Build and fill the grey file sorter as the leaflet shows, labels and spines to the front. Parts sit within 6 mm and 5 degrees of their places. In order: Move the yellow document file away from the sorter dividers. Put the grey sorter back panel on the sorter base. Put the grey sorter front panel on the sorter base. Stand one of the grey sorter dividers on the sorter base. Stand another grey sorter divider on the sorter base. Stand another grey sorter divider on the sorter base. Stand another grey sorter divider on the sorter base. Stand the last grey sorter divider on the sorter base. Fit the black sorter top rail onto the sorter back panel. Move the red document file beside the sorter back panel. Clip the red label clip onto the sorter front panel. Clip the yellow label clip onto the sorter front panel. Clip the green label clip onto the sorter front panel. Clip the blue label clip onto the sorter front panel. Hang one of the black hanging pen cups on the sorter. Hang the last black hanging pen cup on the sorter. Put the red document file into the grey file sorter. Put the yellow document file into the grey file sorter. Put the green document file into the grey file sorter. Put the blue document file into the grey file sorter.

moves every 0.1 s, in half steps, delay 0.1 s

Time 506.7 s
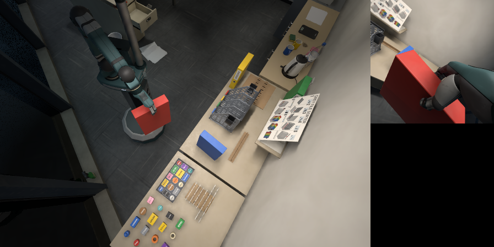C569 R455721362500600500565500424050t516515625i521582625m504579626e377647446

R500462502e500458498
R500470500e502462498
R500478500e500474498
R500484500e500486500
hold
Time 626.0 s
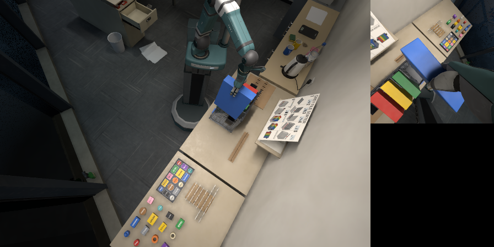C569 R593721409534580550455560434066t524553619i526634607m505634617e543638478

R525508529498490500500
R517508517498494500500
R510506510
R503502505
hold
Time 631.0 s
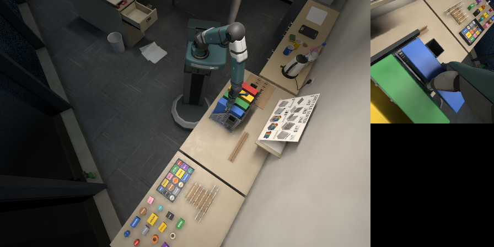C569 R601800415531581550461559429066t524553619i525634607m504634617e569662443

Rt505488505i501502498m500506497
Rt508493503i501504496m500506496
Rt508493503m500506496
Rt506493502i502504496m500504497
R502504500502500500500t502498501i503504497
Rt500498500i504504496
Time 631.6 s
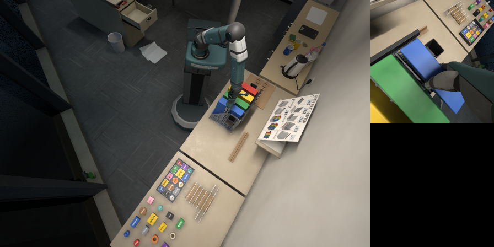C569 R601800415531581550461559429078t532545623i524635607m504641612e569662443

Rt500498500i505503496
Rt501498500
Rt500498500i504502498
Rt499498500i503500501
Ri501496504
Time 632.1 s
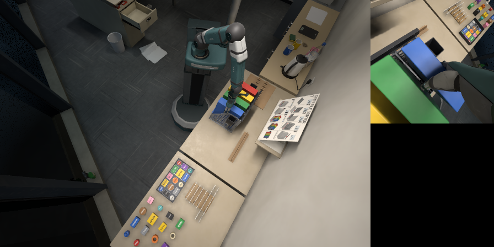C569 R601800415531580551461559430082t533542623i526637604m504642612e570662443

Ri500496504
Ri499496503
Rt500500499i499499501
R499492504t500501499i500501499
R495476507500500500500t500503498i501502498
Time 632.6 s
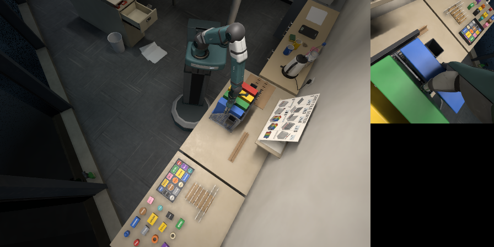C569 R601800415531580550461559430082t532542623i524633608m504642612e569662443

R493454507t500508496i503504496
R495434503t499512495
R498424502t500513494i501501499
R500424500t500510496
R500442500t499506497i499499501
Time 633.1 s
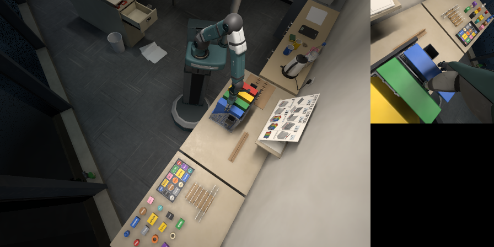C569 R599787416532581550461559430072t531553618i527637604m504642612e564653451

R500470500
Rt499500500
hold
Rt501499501
R510498500502500500500t501498501
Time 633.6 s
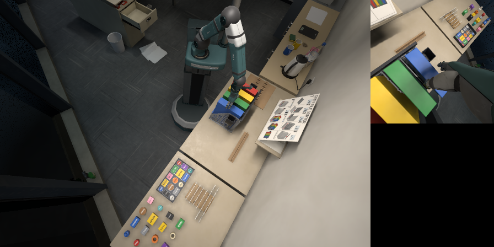C569 R600779416531580550461559430066t530558615i526637605m504642612e560649456

R531496498504498503500t501497501
R555498490505498505500t500497502
R575500477507500505500
R583502468505504505500t499498501
R582500462504506503500t499497502
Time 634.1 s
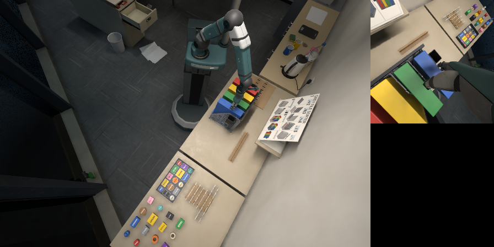C569 R610779414529579554459561432070t531555617i526636605m504642612e566653453

R579500460500508502500t500498501
R577500457498508500500t501500501
R577506459496508497500t501500500
R576516461496508497500t500500501
R569532468496506497500t499500500
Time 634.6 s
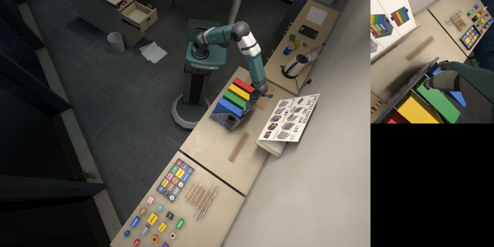C569 R632779403531579553454561435071t531553619i526636605m504642612e578665447

R555548478497504495500t500501499
R537554486497504495500t500501499
R518546493496502497500t501502499
R504528499t500502498
R498512500t500502499
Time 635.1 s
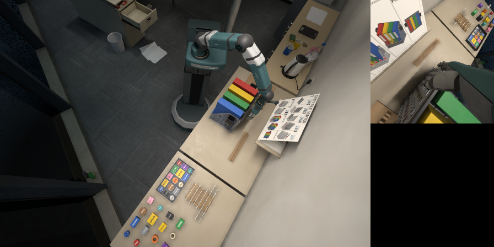C569 R644789397534580550453560436071t531554618i526636605m504642612e587678442

hold
Rt500502499
Rt500501499
R498498502t500501500
R495498503
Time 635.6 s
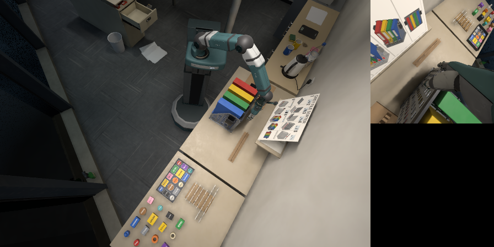C569 R644792397535580549453560435067t531557616i526636605m504642612e587678441

R493498505t500499500
R493498507t500497501
R491498506
R489498506t501499501
R489498506
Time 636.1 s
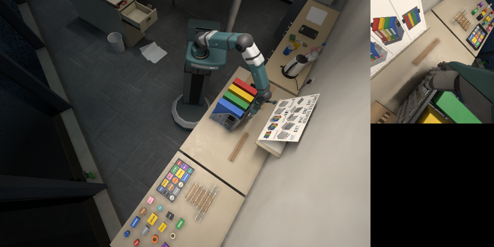C569 R642792399535580549454560435070t531555618i526636605m504642612e586676442

R488498508500502500500t500500501
R491498506t499499501
R493498505
Rt499498500
Rt500499500
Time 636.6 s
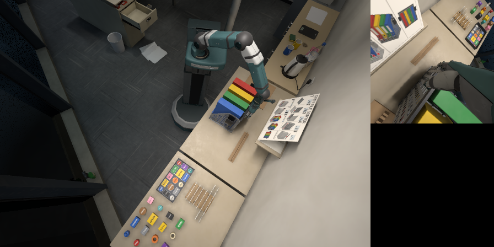C569 R640791400535580549453560435071t531554619i526636605m504642612e585674443

Rt501501499
Rt501503498
hold
R500496500
R505492497t500502499
R507474495t500501500
R502450498
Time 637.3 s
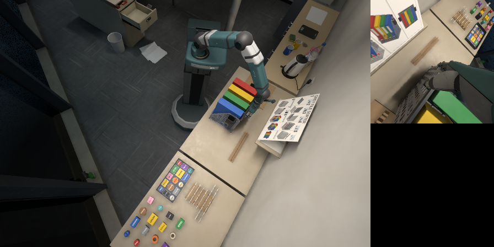C569 R640791400535580549453560435069t532556617i526636605m504642612e585674443

R498430502t500499501
R495420503t500498501
R489422504498500500500t500497501
R479430504498502498500t500498501
R457460500496508497500
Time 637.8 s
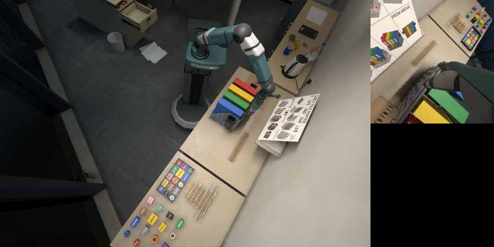C569 R640773400536580548453560435069t532555618i526636605m504642612e579665448

R430506495495514495500
R412538494491516492500t499499500
R408550493491518492500
R407552495491518492500t500501500
R407552497491518492500t501502499
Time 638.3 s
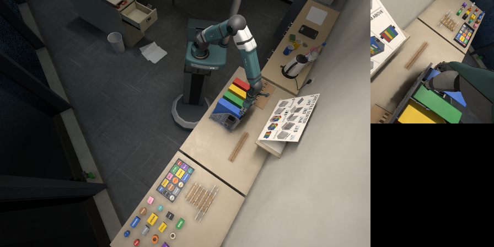C569 R622775399546580539449559438071t531553618i526636605m504642612e569656450

R409552499491518492500
R408554501489520492500t499500500
R410556504489518494500t499500500
R409556508489518494500
R412558512487518494500t501500500
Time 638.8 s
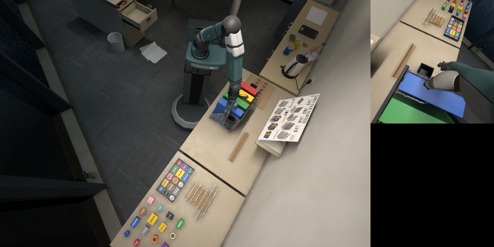C569 R601787399555580524443557441070t531555618i526636605m504642612e561656446

R414560517487518494500
R415562521485518493500
R420566528485516493500
R426570537483514495500
R435572545483512495500
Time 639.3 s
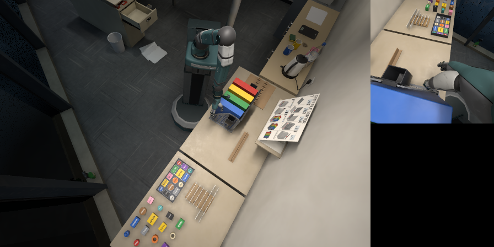C569 R578805404563578503437553444070t532555618i526636605m504642612e557663435

R447574553481508494500
R463576560481504494500
R482578564483498495500
R501580563485492495500
R513580553487488496500
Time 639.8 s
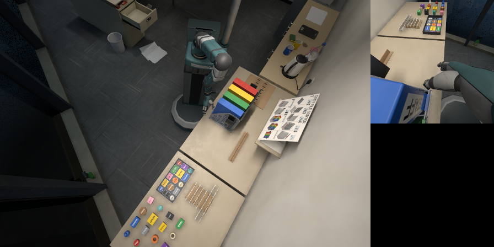C569 R567825418566574487436547439070t532555618i526636605m504642612e558691417

R519576540490486498500
R520564524494488499500
R516550511
R510532502500498500500
R504514501500498500500
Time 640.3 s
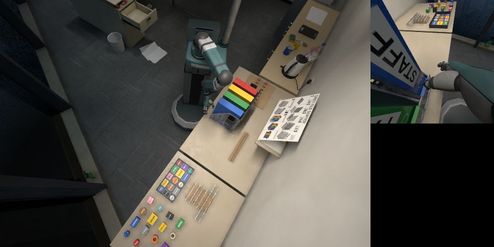C569 R571843427569571489444543429070t532555618i526636605m504642612e567719414

hold
R498500500
hold
hold
R503502496
R505504495
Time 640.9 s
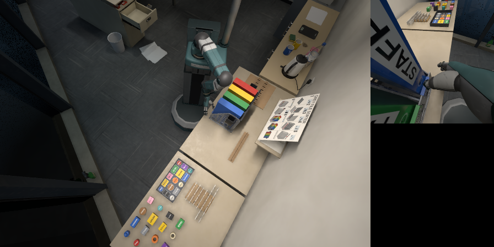C569 R572845427569571489444543429070t532555618i526636605m504642612e568721414

R507506493500498500500
R510506492
R509504494500498500500
R507500497500498500500
R507500497500498500500t501493503
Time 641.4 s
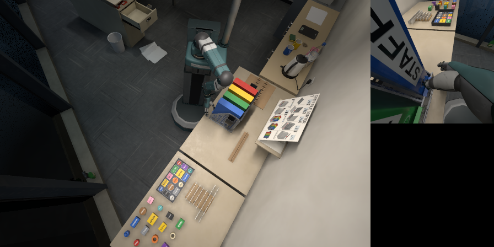C569 R574846426569571490445543428069t531555617i526636605m504642612e569721415

R509500498500498500500t501493503
R507500497500498500500
R504500499t501493503
Rt501493502
Rt500493502
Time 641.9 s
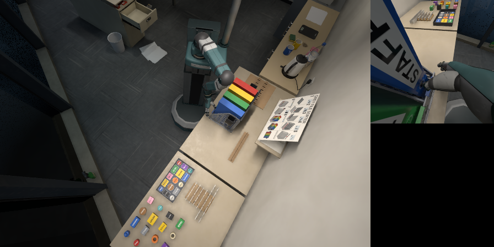C569 R575846425570571491446543427075t531550620i526636605m504642612e570721415

Rt501493502
hold
Rt502498501
R497500504t501501500
R493496507500502500500t501504499
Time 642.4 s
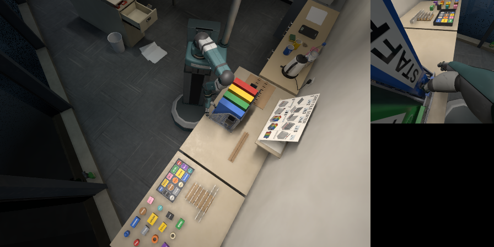C569 R575846425570571491447543427081t530544622i526636605m504642612e570721415

R486484508t500506498
R480470507500504500500t500508497
R476446496502506502500t500508497
R471426482505508505500t501506497
R466422465509510508500t500505497
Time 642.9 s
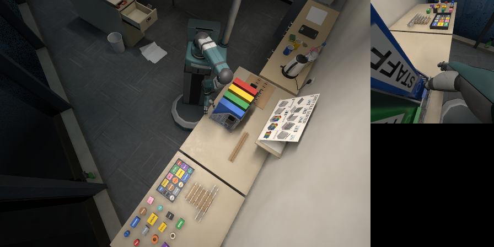C569 R571838426568572489443543430072t531553619i526636605m504642612e567715414

R462430452512510510500t500503498
R461434444516510511500t500502498
R468432439521508510500t500502499
R485424448523504508500
R503416460525498507500t500501500
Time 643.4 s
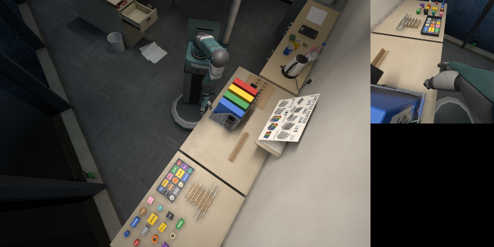C569 R562819412561579494434547442067t531557616i526636605m504642612e551682419

R522414478525494507500t500499501
R538414493524492504500t500498501
R550418503520490504500t500497502
R557422510516486503500t500497502
R562426515513484504500
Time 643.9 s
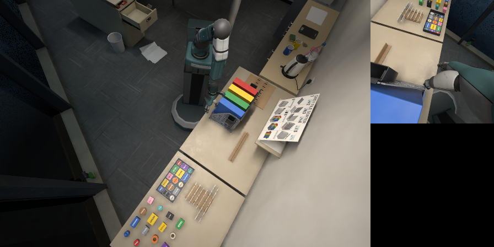C569 R568799410558581512434554448069t531556617i526636605m504642612e549656441

R565428520513484504500t500498501
R567430522513482504500
R569432521511480504500
R573436524509480504500t500501499
R575438522509478506500
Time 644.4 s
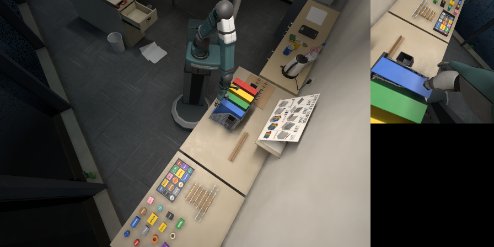C569 R583779415551581529440558445072t531553619i526636605m504642612e551645459

R580442521509472506500t500502499
R580448519509470506500t500502499
R567468512507474505500
R548488505505478505500
R525498498
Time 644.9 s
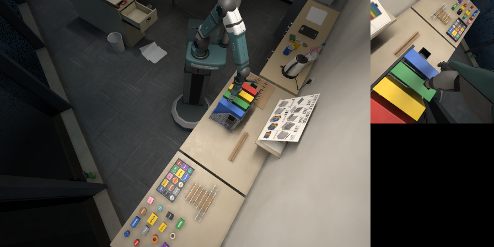C569 R602765421538580546450560437069t531555617i526636605m504642612e555643466

R509500498500496500500
hold
Rt500499500
Rt500499501
hold
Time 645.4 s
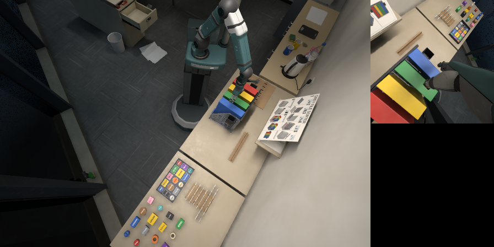C569 R605765421535580549453560435069t531556617i526636605m504642612e557644465

hold
Rt500498501
hold
Rt500499500
hold
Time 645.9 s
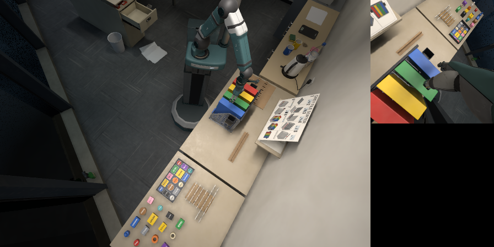C569 R605765421535580549453560435071t531554619i526636605m504642612e557644465

hold
Rt500502499
hold
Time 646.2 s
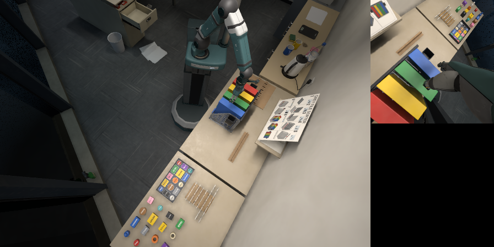C569 R605765421535580549453560435071t531554618i526636605m504642612e557644465

hold
hold
hold
hold
Rt500499500
hold
hold
hold
hold
hold
Rt500500501
hold
Rt499499501
Rt499498501
Rt500499500
hold
hold
Rt500502499
Rt500502499
hold
hold
hold
hold
hold
hold
Rt501499500
hold
Rt500499500
Rt499500501
Rt500500501
Rt500500501
Rt499498501
hold
Rt500499500
Rt501501499
Rt501502499
Rt501502498
Rt500502499
hold
Rt500501499
Rt500501500
Rt499500500
hold
Rt499498501
hold
Rt501499500
Rt501499500
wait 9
Rt500500501
hold
Rt499500501
Rt499499501
Rt500499500
hold
Rt501501499
Rt501502498
Rt500503498
hold
Rt499502499
hold
hold
Rt501499500
Rt501499501
hold
Rt501499501
Rt500497501
Rt500497502
hold
hold
Rt499499500
Rt499500500
Rt500501499
Rt501503498
hold
Rt500503498
Rt500502499
hold
Rt499500500
Rt500499501
hold
Rt501498501
Rt500498501
Rt500498501
Rt500499501
hold
hold
hold
hold
hold
Rt500501499
hold
Rt500501499
Rt500502499
hold
hold
hold
Rt499499500
hold
Rt500499500
hold
hold
Rt501499501
hold
Rt500499501
Rt499498501
hold
Rt500499500
hold
Rt500501500
Rt500502499
hold
Rt499500500
Rt499500500
Rt500501500
Rt501501500
Rt501500500
Rt499499500
hold
Rt499500500
Rt501501499
hold
Rt501500500
hold
hold
Rt500499501
hold
hold
Rt500499500
Rt499499500
Rt499500500
Rt500502499
done
